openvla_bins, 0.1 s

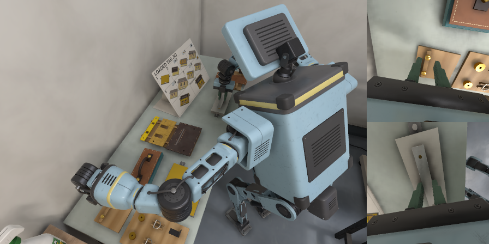R 233 -144 1238, 4 67 74, 93 25 -28, 21. L -307 320 834, 5 67 74, 92 26 -30, 29. Base. Camera 877, -4 -67 -74

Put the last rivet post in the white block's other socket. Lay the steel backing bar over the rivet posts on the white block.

128 129 129 128 128 128 1 128 128 128 128 128 128 66 128 128 128
